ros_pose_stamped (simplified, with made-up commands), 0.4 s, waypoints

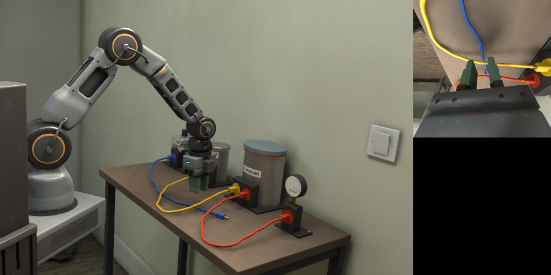R 386 -297 72, -2 -4 -100, 95 -32 0, 24. Base. Camera -788 -760 530, 91 35 -23, 37 -92 8
pose: {position: {x: 0.3863, y: -0.2970, z: 0.0721}, orientation: {x: 0.812, y: 0.584, z: -0.020, w: 0.012}}
gripper: {position: 0.0242}
base: {forward: 0.0000, left: 0.0000, turn_left: 0.000}

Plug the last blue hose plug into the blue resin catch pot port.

pose: {position: {x: 0.3924, y: -0.2807, z: 0.0347}, orientation: {x: 0.814, y: 0.580, z: -0.018, w: 0.012}}
